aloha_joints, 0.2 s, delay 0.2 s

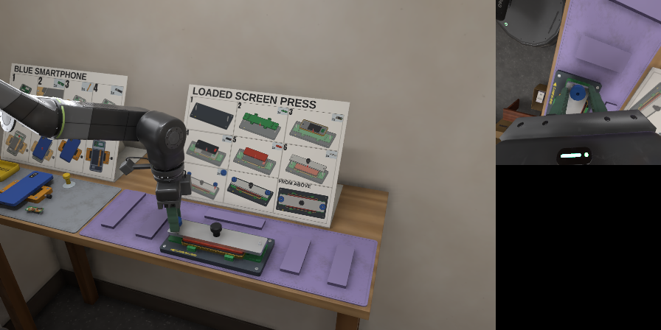R joints 6 26 88 0 66 -135, 504 -113 55, 0 0 -100, 78 62 0, 38. Torso joints 287. Base. Camera -33 -709 677, 69 50 -52, 57 -82 -3
[0.108, 0.456, 1.538, 0.004, 1.147, -2.349, 0.35, 0.287, 0.000, 0.000, 0.000]

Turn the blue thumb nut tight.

[0.107, 0.456, 1.539, 0.003, 1.149, -2.857, 0.00, 0.287, 0.000, 0.000, 0.000]
